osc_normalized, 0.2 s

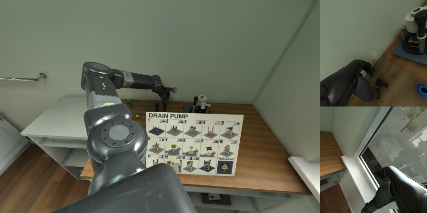R 441 -211 1309, 0 0 -100, 100 0 0, 96, tips 15 -12 123, 21 106 124, 4 106 125, -13 107 122, -28 104 102. L 345 687 939, 0 0 -100, -75 -66 0, 39, tips 15 -20 124, 24 -74 125, 6 -74 125, -10 -40 66, -21 -39 59. Base. Head 65 41. Camera 26 79 1486, 32 69 -65, 91 -42 0

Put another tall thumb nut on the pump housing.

[0.000, 0.000, 0.000, 0.000, 0.000, 0.000, -1.00, 0.000, 0.000, 0.000, 0.000, 0.000, 0.000, 0.000, 0.000, 0.000, 0.000, 0.000, 0.000, 0.000, 0.000, 0.000, 0.000, 0.001, -0.097, 0.000, 0.000, 0.000, 0.18, 0.000, 0.000, 0.000, 0.000, 0.000, 0.000, 0.000, 0.000, 0.000, 0.000, 0.000, 0.000, 0.000, 0.000, 0.000, 0.000, 0.000, 0.000, 0.000, 0.000]
